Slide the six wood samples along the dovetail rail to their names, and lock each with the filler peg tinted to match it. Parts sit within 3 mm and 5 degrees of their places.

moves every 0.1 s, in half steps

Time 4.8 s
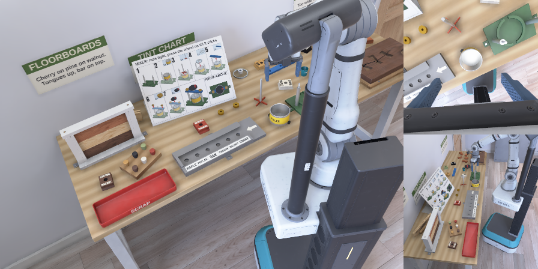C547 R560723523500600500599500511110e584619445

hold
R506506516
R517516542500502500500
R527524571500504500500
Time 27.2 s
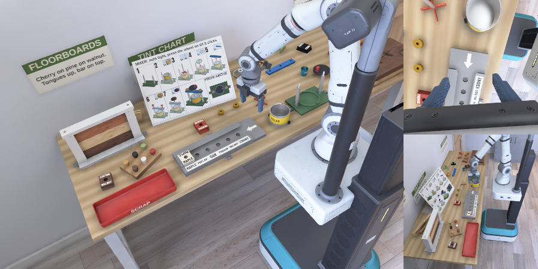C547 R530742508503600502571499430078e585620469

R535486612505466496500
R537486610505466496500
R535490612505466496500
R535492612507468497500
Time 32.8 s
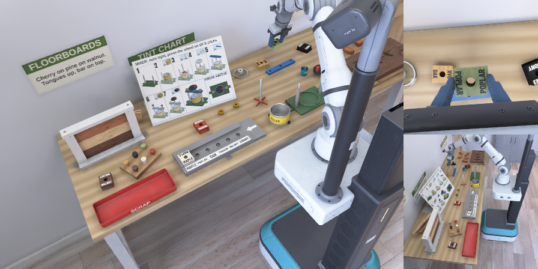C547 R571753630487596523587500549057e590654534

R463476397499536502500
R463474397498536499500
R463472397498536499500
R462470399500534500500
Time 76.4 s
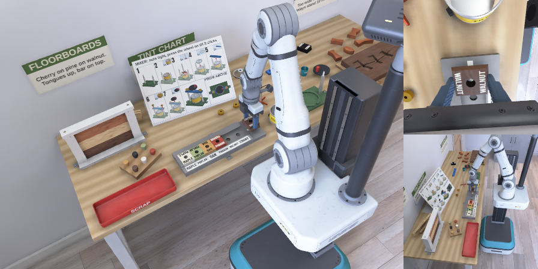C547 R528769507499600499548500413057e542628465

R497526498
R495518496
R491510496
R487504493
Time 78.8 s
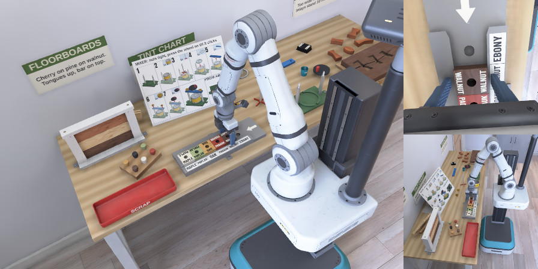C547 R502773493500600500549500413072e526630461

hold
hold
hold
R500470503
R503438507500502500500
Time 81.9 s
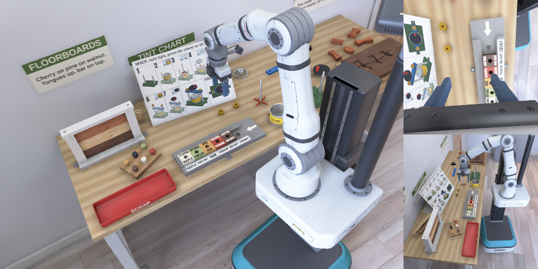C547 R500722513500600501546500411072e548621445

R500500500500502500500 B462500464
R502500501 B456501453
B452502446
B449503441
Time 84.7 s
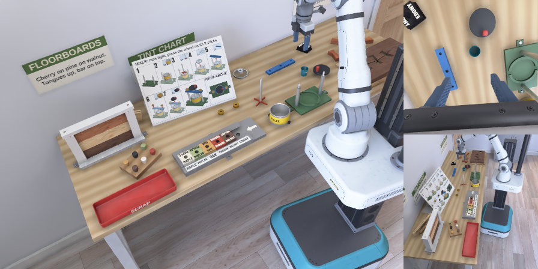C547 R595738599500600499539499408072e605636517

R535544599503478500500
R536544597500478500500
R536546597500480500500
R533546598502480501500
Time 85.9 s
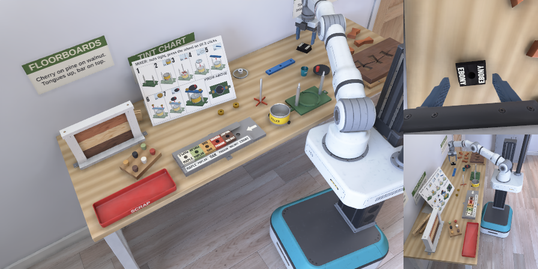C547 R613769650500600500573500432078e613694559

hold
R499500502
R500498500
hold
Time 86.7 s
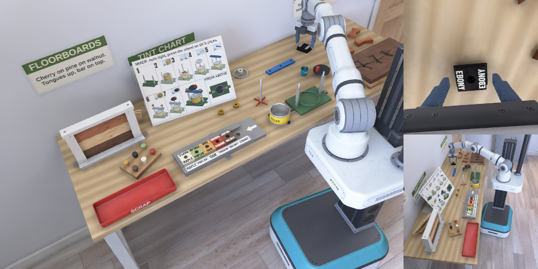C547 R613774649500600500574500432078e613694559

R500528497500500500460
R500520500500500500460
R500510500500500500460
R498502499500500500460
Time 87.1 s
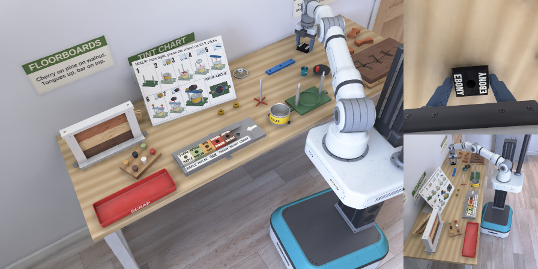C547 R613777649500600500574500432063e613696559

R498500499500500500460
R500498500500500500460
R500498500500500500490
R500498500500500500490
R500500500500500500490
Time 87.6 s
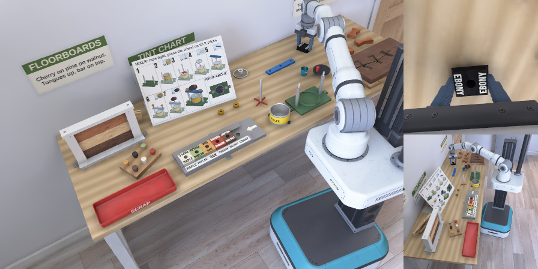C547 R613777649500600500574500432057e613696559

R500500500
hold
hold
R498464499
R496430495
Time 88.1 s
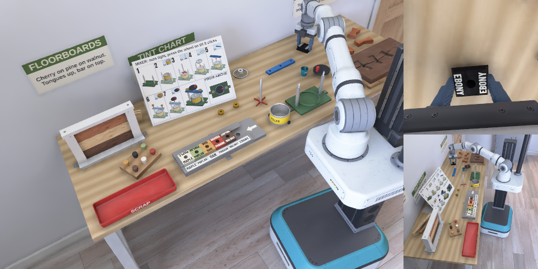C547 R613776649500600500574500432057e613695559

R483412473500502500500
R465420445500504500500
R451432425500506500500
R444446413500506500500
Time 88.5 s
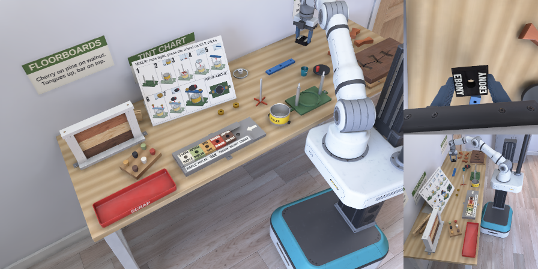C547 R607759640500600501572501431057e610673551

R441462408500506500500
R437468406497506500500
R437472403497506500500
R439474404497506500500
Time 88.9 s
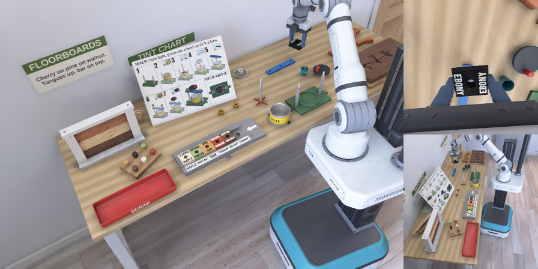C547 R595752621500600501569501428057e604653537

R441476403500506500500
R441474403500506500500
R444474400500506500500
R448472401497506500500
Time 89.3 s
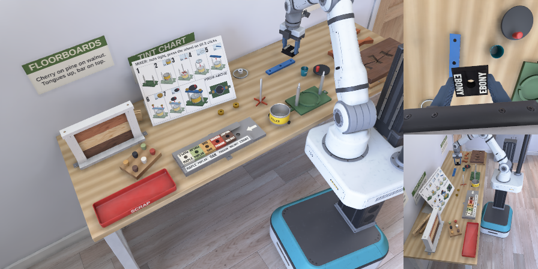C547 R583747601500600501566501425057e599640522

R452470399497506500500
R456468397499506502500
R462466396500506500500
R467464395500506500500
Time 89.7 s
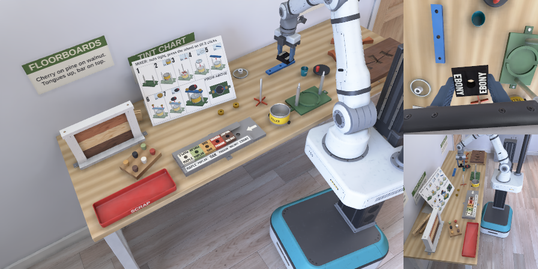C547 R574741580500600501562501422057e598630506

R470464395497506500500
R474466392497506500500
R470476392
R463488394500504500500
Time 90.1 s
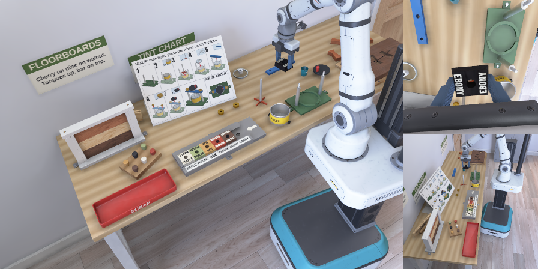C547 R568735557500600500559500419057e600622488

R452502399500506500500
R444516403499506502500
R438530408499506502500
R433540415497506500500
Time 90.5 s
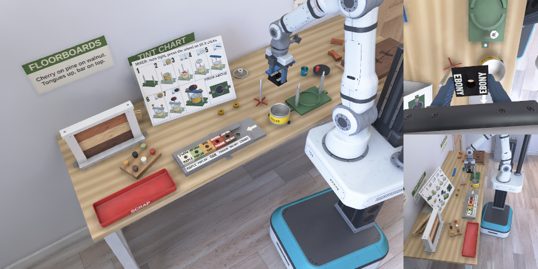C547 R558737537500600501556501417057e600620478

R427548423497506500500
R425556429499506502500
R424560431500506500500
R426562432500506500500
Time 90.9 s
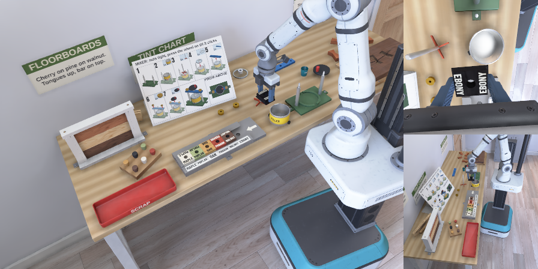C547 R543748522501600500552500415057e591622479

R428564436499506502500
R434564440499506502500
R452560458
R470552476
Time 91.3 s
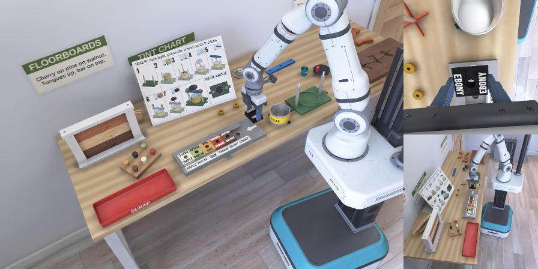C547 R531761510501600500549500413057e577626482

R487534491
hold
hold
hold
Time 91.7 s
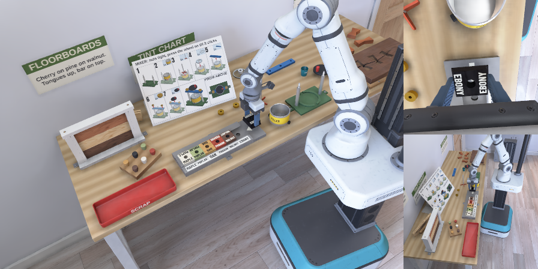C547 R529765508500600500549500413057e574628483

hold
hold
R497514498500502500500
R495528494
R494534491
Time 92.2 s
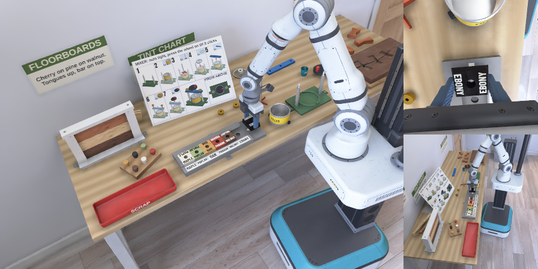C547 R529769508500600500548500412057e571630484

R496528492
R495520494
R492514497
R487506493
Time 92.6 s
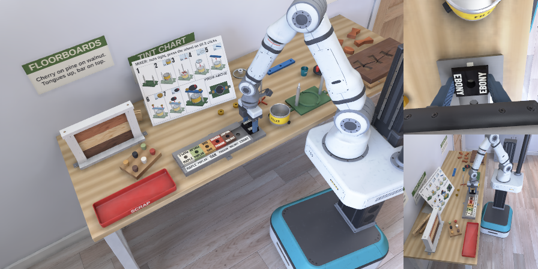C547 R527773507500600500548500412057e567632486

R484502491
R483498490
R478500489
R470498483
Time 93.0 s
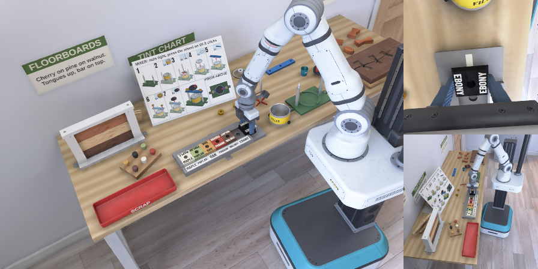C547 R524773504501600500548500412057e565633485

R459498478
R455498477
R458498480
R469498485
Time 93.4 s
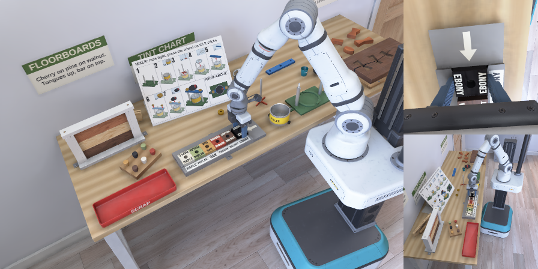C547 R515773500501600500548499412057e561635482

R478498489500500503500
hold
hold
hold
R497500500500500500515
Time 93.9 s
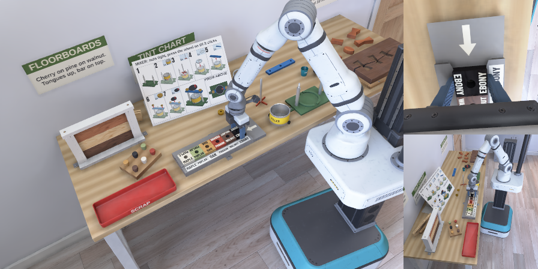C547 R514773499501600500548500412057e560635481

R499500502
hold
hold
hold
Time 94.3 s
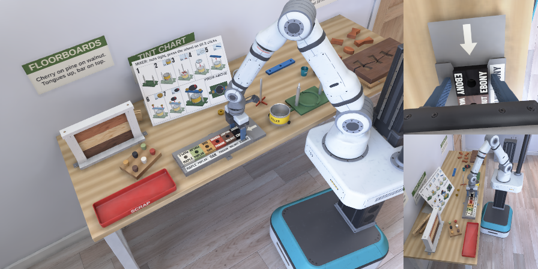C547 R514773499501600500548500412072e559635481

hold
hold
hold
R503468502500502500500
R504436508500506500500
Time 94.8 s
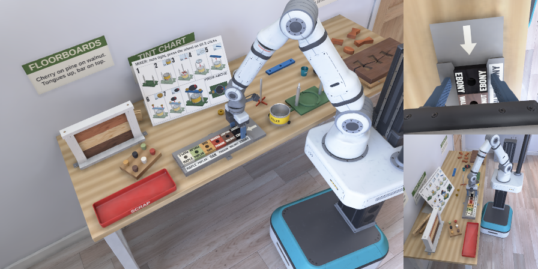C547 R514769499501600500547500412072e561634481

R514414525500512500500
R524412545500516500500
R533418563500520500500
R537428571500520500500
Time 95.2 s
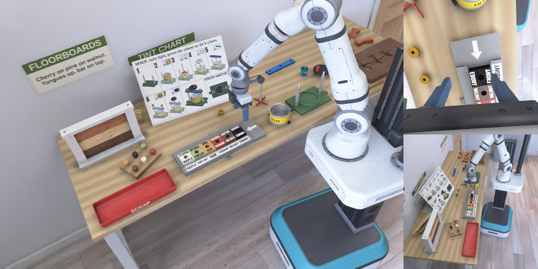C547 R519752509500600500536500407072e575627479

R533444563500516500500
R524458549500512500500
R513476527
R505492511501502498500
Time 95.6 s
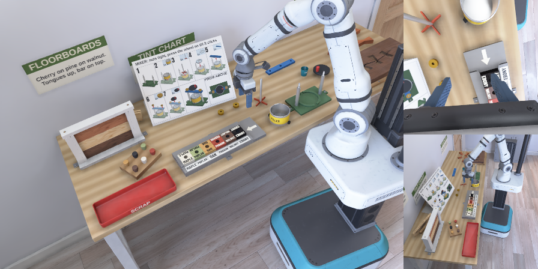C547 R523744518500600499530500405072e582624480

hold
hold
hold
B505500505
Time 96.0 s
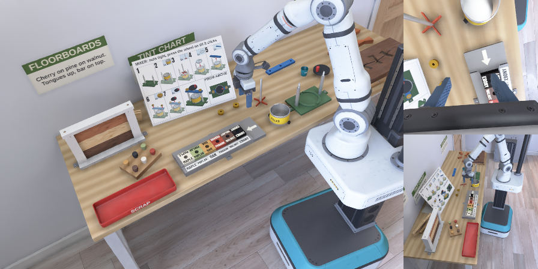C547 R523745518500600500530500405072e582624480

B514500514
B524501526
R495500496 B532501541
B540502553
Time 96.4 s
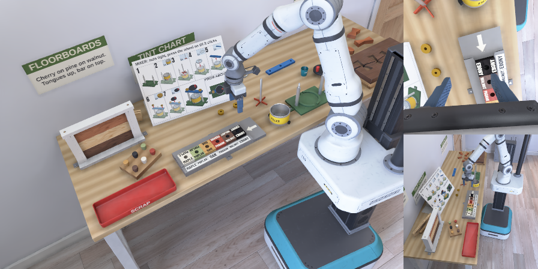C547 R511745509500600500534500406072e574624475

R498500499 B546503561
B550503568
B552503570
B551504572
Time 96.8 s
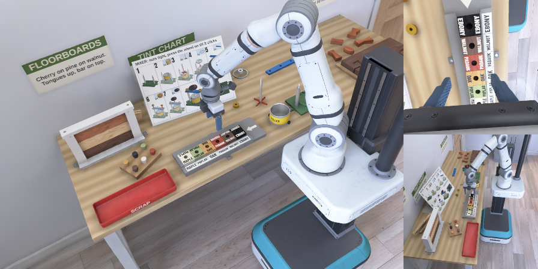C547 R487745485500600500546500411072e555624461

B548505570
R501500498 B542505564
B535507551
B526508533
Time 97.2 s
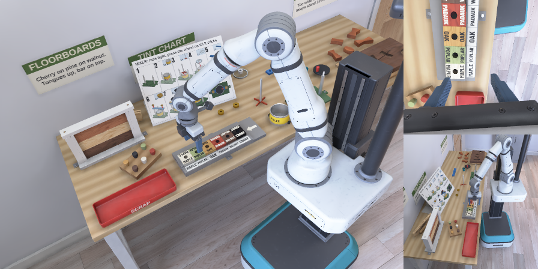C547 R469745458501600500560500420072e538624445

B516509517
R503498507
hold
hold
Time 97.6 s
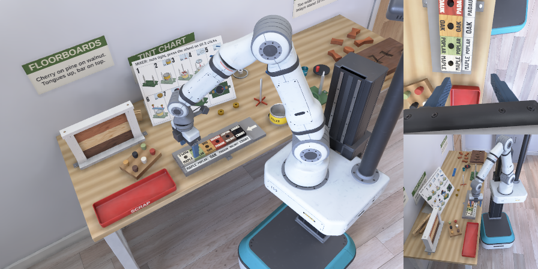C547 R467744456500600500562500421072e535624441

hold
hold
hold
R496500502 B500500500
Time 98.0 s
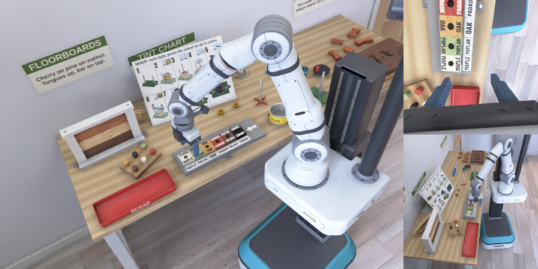C547 R467745456500600500562500421072e535624442

R473508507500492500500
R445518515500484500500
R419526520500478500500
R406530524500476500500
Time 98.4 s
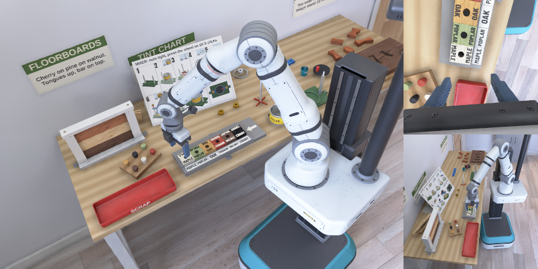C547 R455748459501600500570500429072e526628444

R402530526500474500500
R402530526500474500500
R401532525499474502500
R402532526500474503500
